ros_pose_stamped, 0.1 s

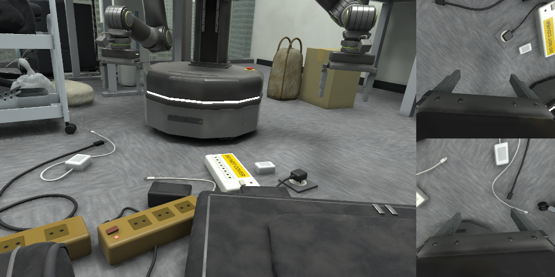R 396 -173 233, 0 0 -100, 0 -100 0, 110. L 337 509 264, 0 0 -100, 0 -100 0, 110. Camera 1262 321 433, -91 -21 -36, -24 97 5
right_pose: {position: {x: 0.3960, y: -0.1727, z: 0.2330}, orientation: {x: 1.000, y: 0.000, z: -0.001, w: 0.001}}
right_gripper: {position: 0.1100}
left_pose: {position: {x: 0.3366, y: 0.5086, z: 0.2642}, orientation: {x: 1.000, y: 0.000, z: -0.001, w: 0.001}}
left_gripper: {position: 0.1100}

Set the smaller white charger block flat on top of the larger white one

right_pose: {position: {x: 0.3961, y: -0.1726, z: 0.2328}, orientation: {x: 1.000, y: 0.000, z: 0.000, w: 0.000}}
left_pose: {position: {x: 0.3418, y: 0.5015, z: 0.2551}, orientation: {x: 1.000, y: -0.009, z: 0.003, w: 0.001}}
left_gripper: {position: 0.0700}
